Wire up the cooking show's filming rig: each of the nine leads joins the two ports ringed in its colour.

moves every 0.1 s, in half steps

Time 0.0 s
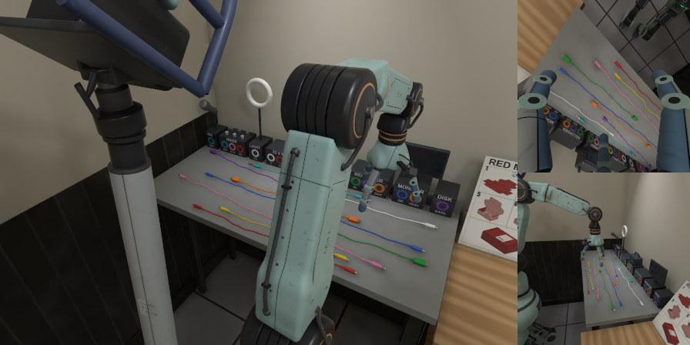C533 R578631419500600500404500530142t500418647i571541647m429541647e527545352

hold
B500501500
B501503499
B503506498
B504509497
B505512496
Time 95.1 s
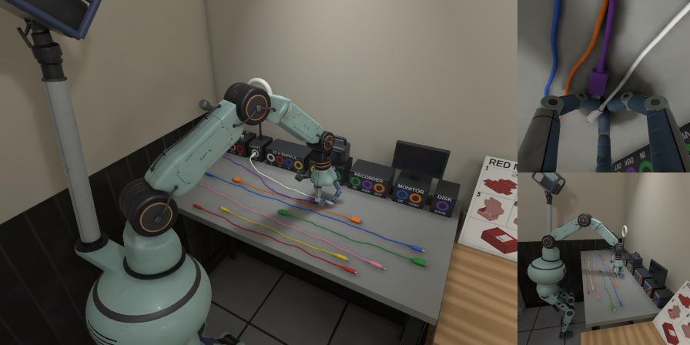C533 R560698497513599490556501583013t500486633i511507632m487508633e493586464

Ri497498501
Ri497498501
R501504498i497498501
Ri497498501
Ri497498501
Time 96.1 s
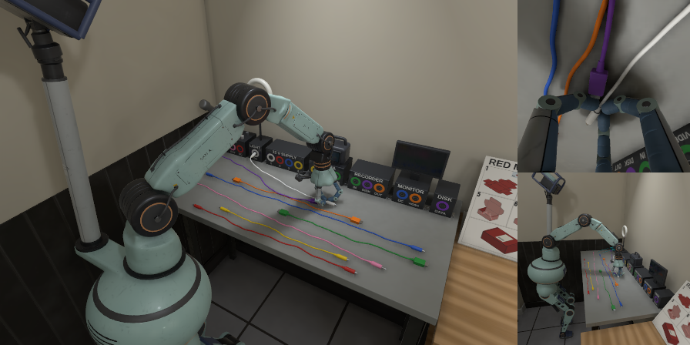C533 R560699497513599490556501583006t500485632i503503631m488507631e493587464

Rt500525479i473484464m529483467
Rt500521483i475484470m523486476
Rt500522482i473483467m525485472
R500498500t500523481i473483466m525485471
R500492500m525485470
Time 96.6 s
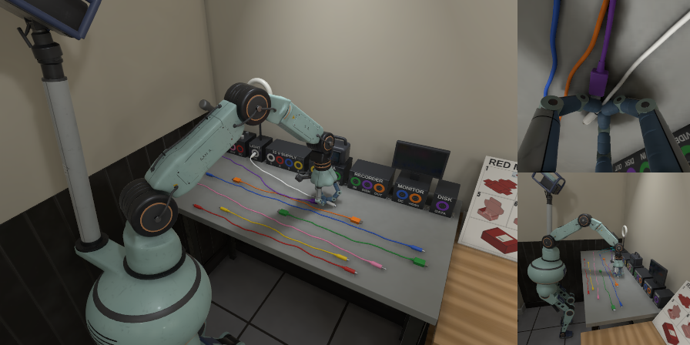C533 R560699497513599490556501583001t500488631i503503631m492505630e493587464

R500484500t500523481i473483466m525485471
R500474500t500520484i475484472m522486476
R500460500t500518487i477485476m520488480
R500444500
R500436500
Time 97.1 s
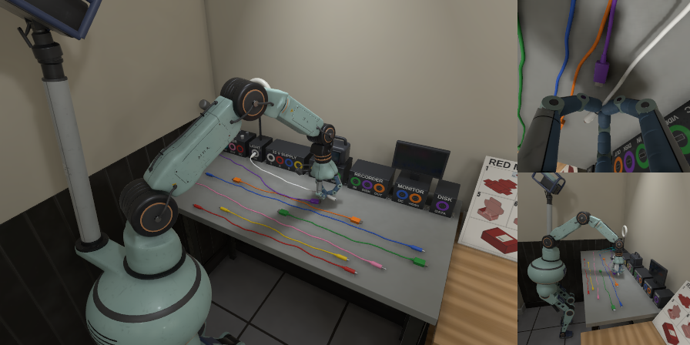C533 R560690497513599490556501583001t500489632i503504632m493505631e491582462

R500436500m520487479
R500448500
R500462500
R500476500
R500488500
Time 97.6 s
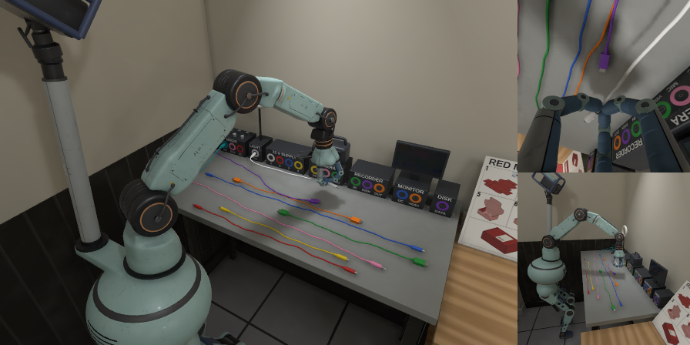C533 R560677497513599490556501583001t500489632i503504632m493505631e488576460

R500494500
hold
Rm520487478
hold
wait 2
R496500502500496500500
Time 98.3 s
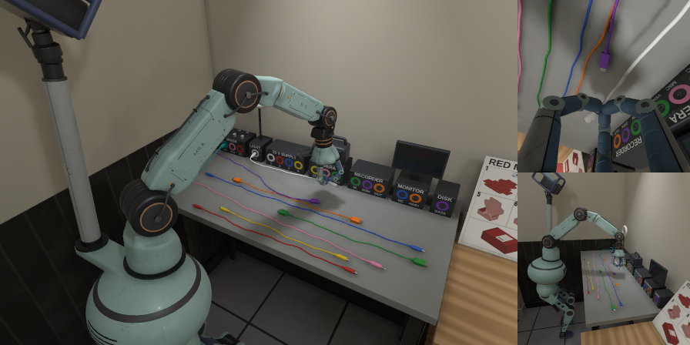C533 R560676497513599490556501583001t500489632i503504632m493505631e487576460

R491500506502492501500
R481500513500486503500
R470500518500478503500
R461500524502472501500
R455500529502468501500
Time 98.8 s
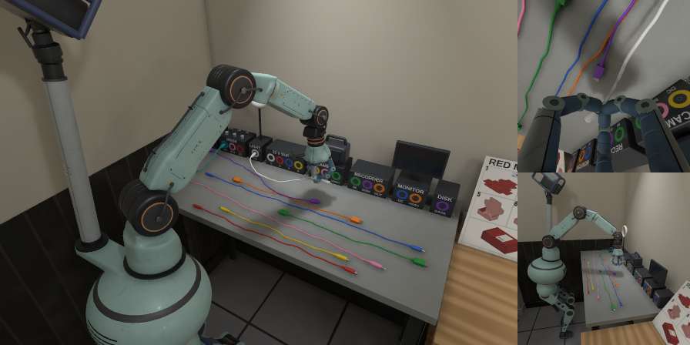C533 R552676501513599493539501592001t500489632i503504632m493505631e484573460

R452500532500466503500
R452500532502464504500
R451502531502464504500
R452500529502464501500
R452500529502464501500
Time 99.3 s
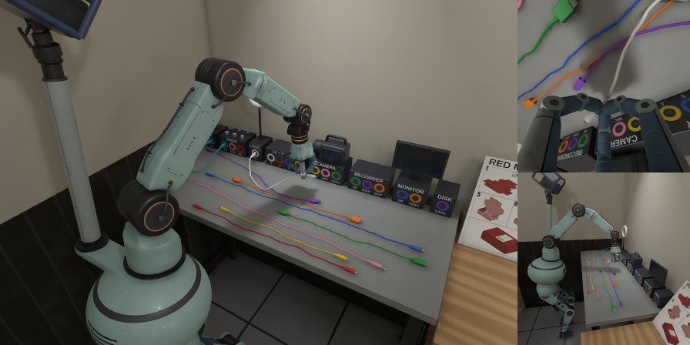C533 R539676510513599499505500600001t500489632i503504632m493505631e477569462

R453500530502464501500
R452502532502464501500
R451502531502466501500
R451500531503464500500
R453500530503464500500
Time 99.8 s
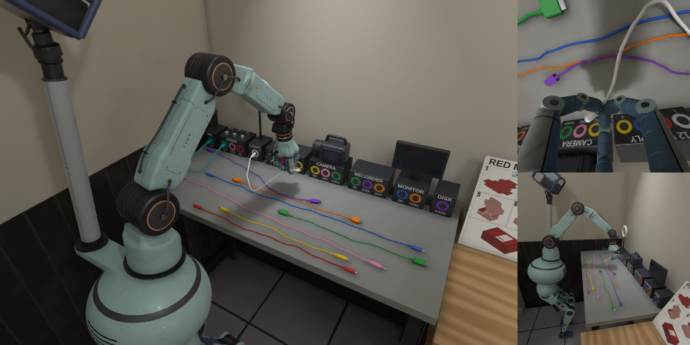C533 R525677519512599505471499596001t500489632i503504632m493505631e471565463

R453500530501466498500
R452500532501464498500
R451500531501464498500
R452500529501466498500
R452500529502464497500
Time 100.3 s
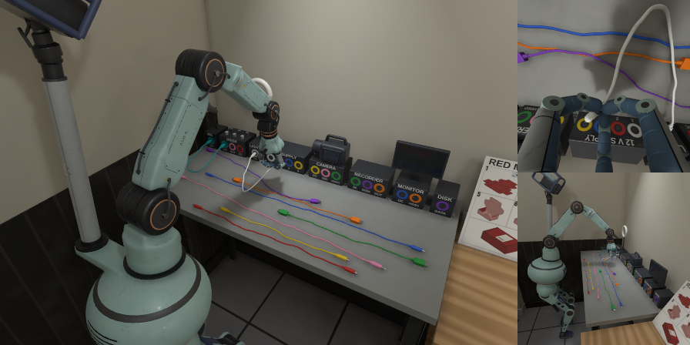C533 R512677527512599509441499581001t500489632i503504632m493505631e465563465

R453502530502464497500
R453500530502466497500
R453500530502466497500
R452502529502464497500
R453506530502466497500
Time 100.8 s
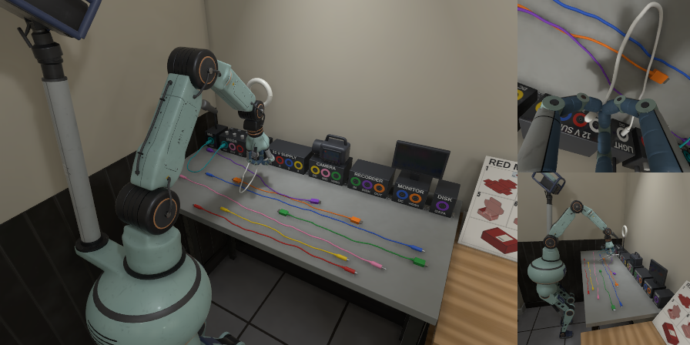C533 R499677536511598515417501556001t500489632i503504632m493505631e460562467

R464518533502470497500
R474532533501476496500
R490542527501486498500
R505546521
R509536514
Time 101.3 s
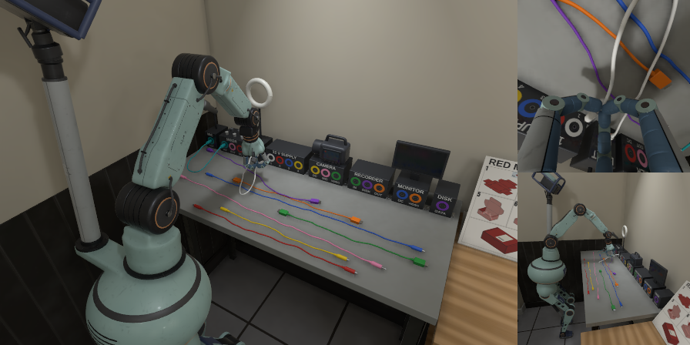C533 R495687543510598517410502544001t500489632i503504632m493505631e460568473

R506526509501500498500
R502514504
R500508503
R502504501
hold
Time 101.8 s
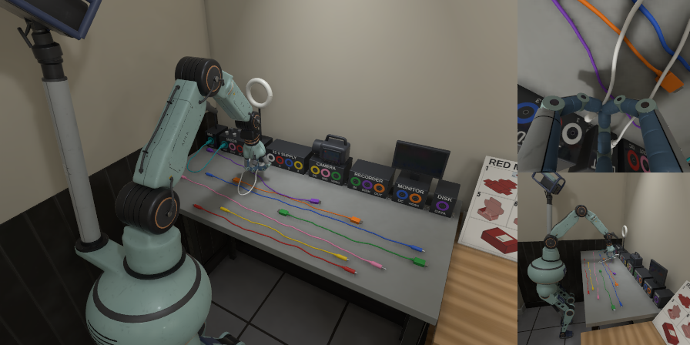C533 R496690544511598518410502544001t500489632i503504632m493505631e461570476

R500500500
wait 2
R506500509
R513498517
R518498526498498499500
R521498530
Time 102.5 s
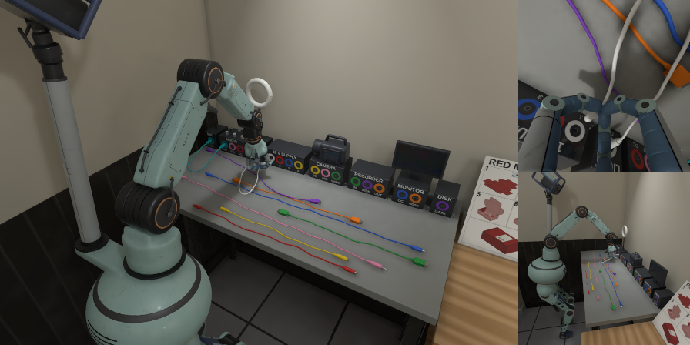C533 R498690548511598517410503543001t500489632i503504632m493505631e462573477

R521500530501498498500
R517498527501498498500
R513498519
R508498513
R506500509
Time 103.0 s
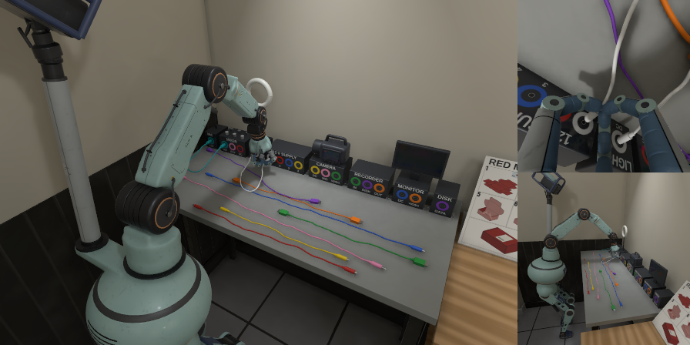C533 R502689554512598518409503542001t500489632i503504632m493505631e464577480

R504502508
R504502505
R502502504
R502500504
R503500507t500520484i475484472m521486476
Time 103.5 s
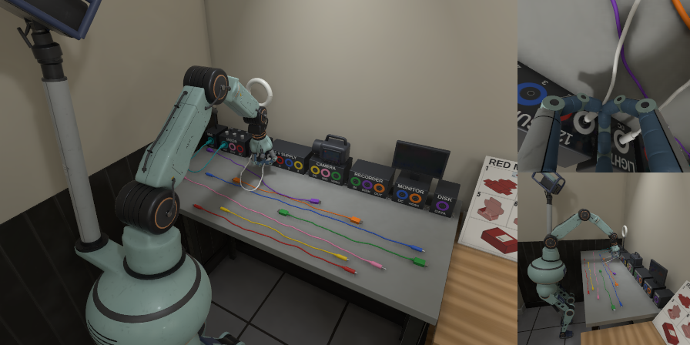C533 R503690555512598518409503542001t500489632i503504632m493505631e464578481

Rt500522482i473483468m523485472
R505500506t500523479i471482463m525484468
Rt500524478i471481461m526484466
Rt500522481i472482466m524484471
Rt500520483i474483470m522486474
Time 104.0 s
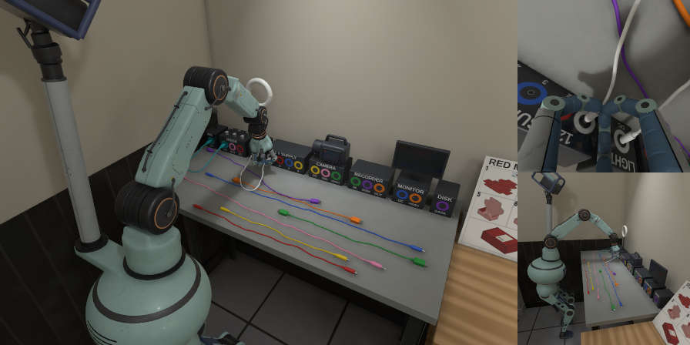C533 R503690556512598518409503542000t500489632i503504632m493506631e464579482

Rt500518486i476484474m520487478
Rt500516488i478486478m518488482
Rt500514490i481487482m515490485
Ri481487483m514490486
Ri481487482m515490485
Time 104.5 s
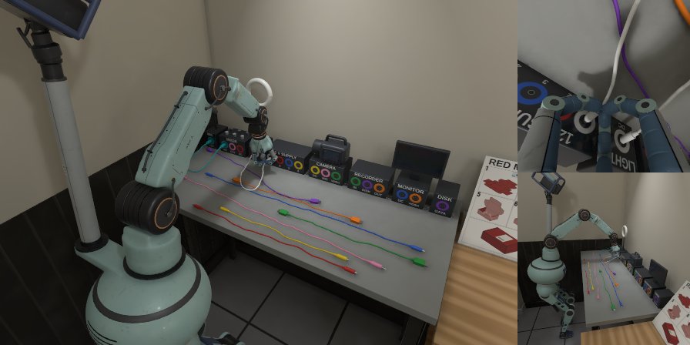C533 R503690556512598518409503542001t500489632i503504632m493506632e464579482

Rt500515489i480487481m516489484
Rt500513491i483488484m513491487
R504500508504500498500t500511493i485490487m510492490
R504498508509498494500t500510494i486490489m510493491
R506498509509498494500t500507496i489492492m506495494
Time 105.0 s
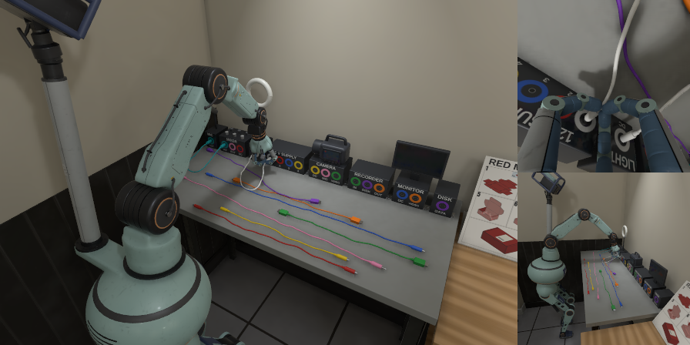C533 R503689556514597522409504541001t500488633i503504633m493506632e464578481

R507498510509500494500t500506497i492493494m504496496
R508500513508500496500
R508500513505500496500t500507496i491493493m505495495
R509500514505500496500i490492492m506495494
R510498517t500508495i489492491m507494494
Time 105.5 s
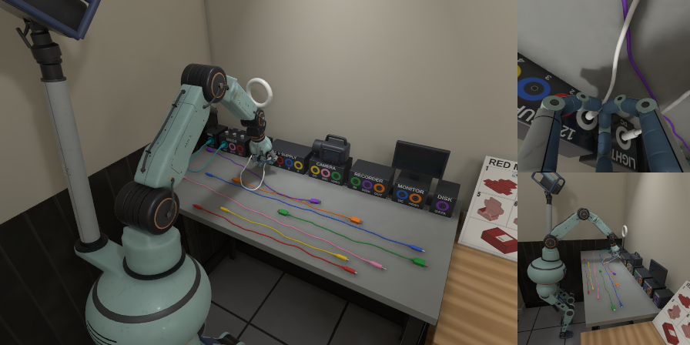C533 R504690557517595526409505542002t500488633i504504634m493506632e463576480

R512498518504500498500t500509494i488492490m507494493
R510500517505500496500i487491490m508494493
R508498516t500510494i486491489
R510498517504500498500t500510493i486490488m509493492
Ri485490487m510492491
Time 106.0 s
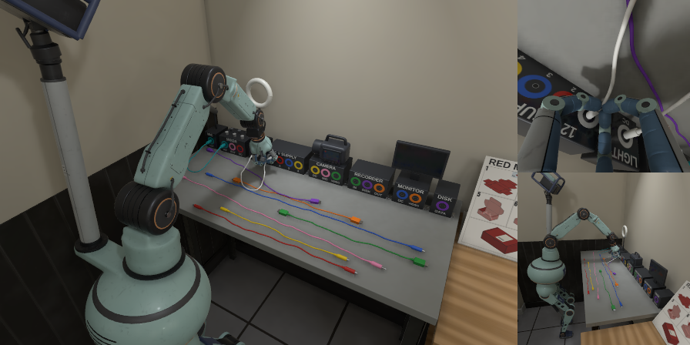C533 R504689558519594528410505543002t500488633i504504633m493506632e463576480

Rt500511493i484490487
Rt500512492i484489486m511492490
hold
Rt500513491i483489485m512491489
Ri482488484m513490488
hold
Rt500514490i481488483m514490487
Rt500515489i480487481m514489486
R509498514
R507498510i479487480m516489485
R504498508t500516488i479486479m516488484
R502498504
R500498500t500517487i478486477m517488482
